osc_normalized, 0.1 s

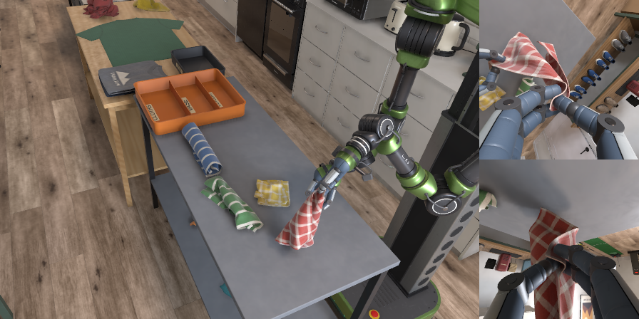R 527 -25 135, 60 43 -67, -69 70 -18, 0, tips 0 -3 145, 12 2 146, -12 4 147. L 580 36 300, 52 -3 -86, 75 50 43, 0, tips 0 1 140, 12 -6 145, -12 -4 144. Base. Camera 1160 633 1083, -35 -67 -65, -91 42 5

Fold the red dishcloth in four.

[0.000, -0.010, 0.007, -0.013, 0.007, 0.013, 0.99, 0.000, 0.000, 0.000, 0.000, 0.000, 0.000, 0.000, 0.000, 0.000, 0.002, 0.010, -0.001, -0.020, 0.001, 0.020, 1.00, 0.000, 0.000, 0.000, 0.000, 0.000, 0.000, 0.000, 0.000, 0.000, 0.000, 0.000, 0.000]
